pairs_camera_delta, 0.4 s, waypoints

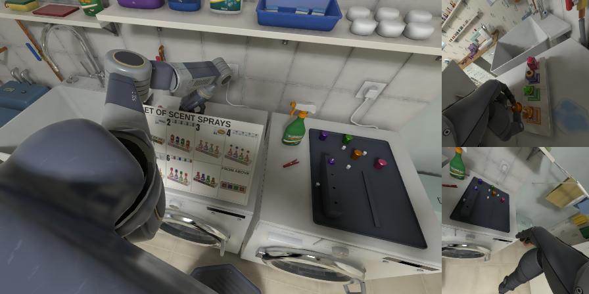R 462 297 301, 0 62 79, 63 -61 48, 96, tips 15 -12 123, 21 106 124, 4 106 125, -13 107 122, -28 104 102. L -115 -127 800, 0 62 79, 100 -4 2, 9, tips 17 -30 107, 18 -62 108, 6 -45 63, -10 -43 56, -22 -42 51. Base. Head 39 52. Camera 676, 0 -62 -79

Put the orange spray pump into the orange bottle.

R: position x=+0 y=+0 z=+0 thumb thumb_x=+0 thumb_y=+0 thumb_z=+0 | L: position x=+0 y=+17 z=+23 rotation rx=+0.0 ry=+0.0 rz=+0.0 grip=-9 thumb thumb_x=+0 thumb_y=-3 thumb_z=-1 index index_x=+2 index_y=+9 index_z=-5 middle middle_x=+0 middle_y=+0 middle_z=+0 ring ring_x=+0 ring_y=+1 ring_z=+0 little little_x=+0 little_y=+0 little_z=+0 | base forward=+0 left=+0 turn_left=+0.0
